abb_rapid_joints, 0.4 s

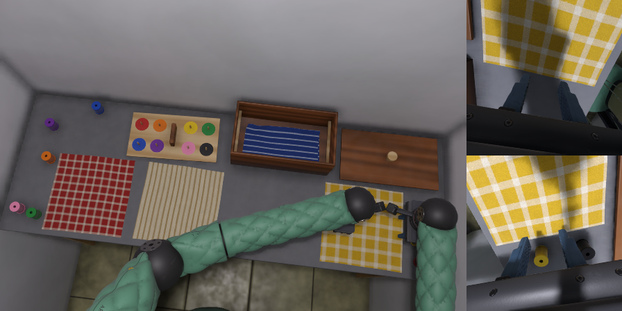R joints -11 31 16 104 32 -99 -88, 517 -608 86, 1 0 -100, 99 -15 1, 44. L joints 39 -14 -78 69 35 -91 -22, 547 -415 85, 1 1 -100, -99 15 0, 44. Torso joints 938. Camera 363 -103 1288, 30 -1 -95, -2 -100 1
T_ROB_R: MoveAbsJ [-10.9,30.6,16.2,104.2,32.4,-98.9,-87.6], vmax, fine, tool0;
T_ROB_R: g_MoveTo 43.8;
T_ROB_L: MoveAbsJ [39.5,-14.5,-77.8,68.6,34.9,-91.5,-22.0], vmax, fine, tool0;
T_ROB_L: g_MoveTo 43.6;
Set_torso [937.9];

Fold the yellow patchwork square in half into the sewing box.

T_ROB_R: MoveAbsJ [-11.3,30.7,16.5,103.8,32.4,-98.2,-88.1], vmax, fine, tool0;
T_ROB_L: MoveAbsJ [40.4,-14.8,-79.5,67.9,36.5,-90.1,-20.9], vmax, fine, tool0;
